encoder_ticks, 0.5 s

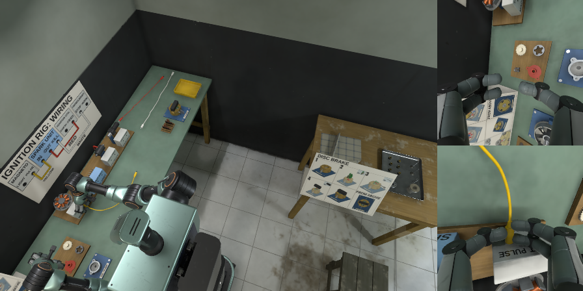R joints 43 -8 53 8 -92 -90, 634 -105 47, 5 25 -97, -11 96 24, 5, tips 0 -13 129, 12 9 130, -12 10 130. L joints 20 -7 123 4 -111 5, 542 169 230, 53 -19 -83, -85 -8 -52, 23, tips 0 21 129, 12 -19 131, -12 -19 131. Torso joints 781. Base. Camera -213 82 1433, 18 -49 -85, -94 -33 -1
2536,1956,2651,2141,1001,1022,5,0,-13,129,12,9,130,-12,10,130,2272,1963,3449,2096,790,2100,23,0,21,129,12,-19,131,-12,-19,131,781,0,0,2048

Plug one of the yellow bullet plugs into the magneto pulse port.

2508,1953,2704,2134,984,1023,0,0,-3,122,12,2,125,-12,1,125,2270,1962,3454,2095,787,2100,23,0,21,129,12,-19,130,-12,-20,130,781,0,0,2048
